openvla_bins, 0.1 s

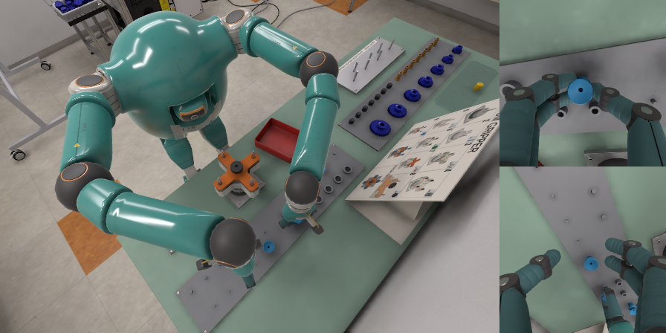R -17 219 598, 4 44 90, -35 -83 42, 51, tips 0 -35 145, 12 33 146, -12 34 147. L 137 154 737, 11 47 88, -86 49 -15, 13, tips 0 15 144, 12 -15 146, -12 -15 145. Base. Camera 756, -5 -50 -87

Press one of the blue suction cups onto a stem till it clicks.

128 128 128 128 128 128 104 128 128 128 128 128 128 128 128 128 128 127 126 128 128 128 0 128 128 128 128 128 128 128 128 128 128 128 128
